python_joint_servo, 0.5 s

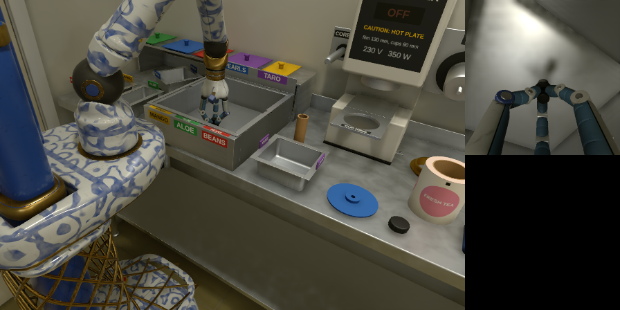R joints 52 34 48 126 -41 38 -65, 415 -73 914, -1 0 -100, -1 100 0, 10, tips 0 -11 145, 11 7 145, -12 7 146. Torso joints 576. Base. Camera -368 -646 1425, 70 44 -56, 56 -83 5
arm.servo_j([0.913, 0.585, 0.836, 2.196, -0.721, 0.670, -1.140])
arm.gripper.move(0.010)
arm.move_thumb(0.000, -0.011, 0.145)
arm.move_index(0.011, 0.007, 0.145)
arm.move_middle(-0.012, 0.007, 0.146)
torso.move(0.576)
base.move(0.000, 0.000, 0.000)

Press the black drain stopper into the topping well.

arm.servo_j([0.850, 0.638, 0.759, 2.197, -0.793, 0.614, -1.082])
arm.gripper.move(0.007)
arm.move_thumb(0.000, 0.008, 0.134)
arm.move_index(-0.011, -0.004, 0.129)
arm.move_middle(0.012, -0.009, 0.128)
